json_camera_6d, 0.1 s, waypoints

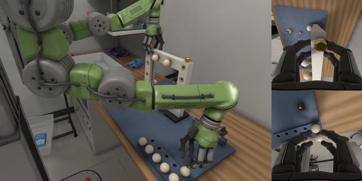R 191 241 590, -25 89 39, 28 45 -85, 24, tips 18 -21 147, 18 20 147, -18 20 146, -18 -20 146. L 100 -228 973, 2 86 52, 83 -31 47, 26, tips 19 23 144, 18 -20 143, -18 -19 143, -18 23 144. Base. Camera 1391, 2 -87 -50
{"right": {"position": [0.191, 0.241, 0.590], "rotation": [0.927, 0.102, 0.362, 0.282, 0.449, -0.848], "gripper": 0.024, "thumb": [0.018, -0.021, 0.147], "index": [0.018, 0.020, 0.147], "middle": [-0.018, 0.020, 0.146], "ring": [-0.018, -0.020, 0.146]}, "left": {"position": [0.100, -0.228, 0.973], "rotation": [-0.561, -0.417, 0.715, 0.827, -0.307, 0.470], "gripper": 0.026, "thumb": [0.019, 0.023, 0.144], "index": [0.018, -0.020, 0.143], "middle": [-0.018, -0.019, 0.143], "ring": [-0.018, 0.023, 0.144]}, "base": [0.000, 0.000, 0.000]}

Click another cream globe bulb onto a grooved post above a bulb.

{"right": {"position": [0.189, 0.255, 0.601], "rotation": [0.840, 0.035, 0.541, 0.474, 0.437, -0.764], "gripper": 0.024, "thumb": [0.018, -0.020, 0.147], "index": [0.018, 0.020, 0.147], "middle": [-0.018, 0.021, 0.147], "ring": [-0.018, -0.020, 0.146]}, "left": {"position": [0.101, -0.215, 0.981], "rotation": [-0.564, -0.419, 0.712, 0.825, -0.287, 0.486], "gripper": 0.013, "thumb": [0.019, -0.017, 0.122], "index": [0.018, 0.028, 0.110], "middle": [-0.018, 0.027, 0.110], "ring": [-0.018, -0.028, 0.108]}, "base": [0.000, 0.000, 0.000]}
